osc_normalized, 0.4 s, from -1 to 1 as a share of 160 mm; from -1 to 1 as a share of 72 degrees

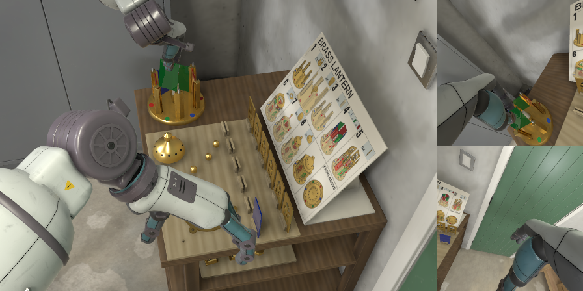R 492 -488 429, 0 -1 -100, 90 -44 0, 119, tips 21 -14 152, 30 130 154, 6 130 155. L 623 176 211, -5 12 -99, -55 -83 -7, 0, tips 21 -48 153, 29 -65 155, 6 -66 154. Base. Camera 382 -878 1109, 22 62 -75, 95 -32 2

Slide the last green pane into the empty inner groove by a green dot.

[0.000, 0.000, 0.000, 0.000, 0.000, 0.000, -1.00, 0.000, 0.000, 0.000, 0.000, 0.000, 0.000, 0.000, 0.000, 0.000, 0.009, -0.008, -0.038, 0.000, 0.000, 0.000, 1.00, 0.000, 0.000, 0.000, -0.002, 0.006, -0.004, -0.002, -0.007, 0.002, 0.000, 0.000, 0.000]
